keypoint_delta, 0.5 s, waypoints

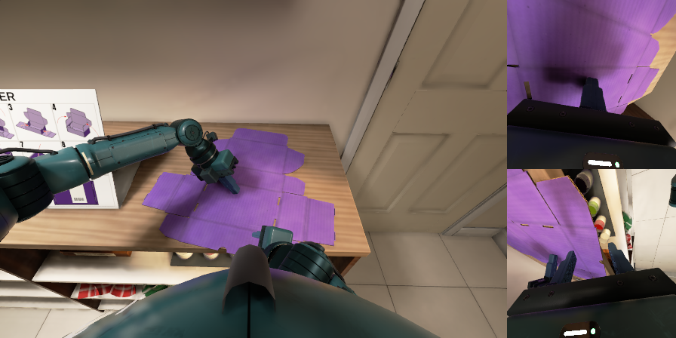R 2 496 205, -32 82 48, -22 43 -88, 60. L -53 510 390, 49 86 -12, 83 -51 -22, 0. Base. Head -1 48. Camera 526, 0 74 67, 100 0 0

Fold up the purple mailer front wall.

R498513524499498502501500503 L501512498496501498496500498 B500500500 E499500
